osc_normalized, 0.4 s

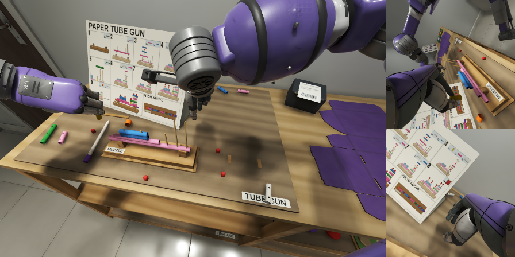R 495 -113 127, 0 1 -100, 89 -45 0, 27, tips 14 26 124, 24 68 126, 6 68 125, -10 40 66. L 507 138 177, 54 -25 -81, 41 91 -1, 1, tips 15 -34 124, 16 -57 126, 7 -44 68, -10 -42 60. Base. Head -15 49. Camera 179 -20 428, 63 -17 -75, -26 -97 0

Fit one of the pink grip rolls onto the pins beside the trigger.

[0.306, -0.565, -0.142, -0.010, 0.004, 0.003, 0.43, 0.000, 0.000, 0.000, 0.000, 0.000, 0.000, 0.000, 0.000, 0.000, 0.000, 0.000, 0.000, -0.157, -0.334, -0.002, -0.061, -0.072, -0.562, 1.00, 0.000, 0.006, -0.001, 0.002, 0.006, 0.000, 0.000, 0.000, -0.006, 0.000, 0.000, 0.000, 0.000, 0.000, 0.000, 0.000, 0.000]
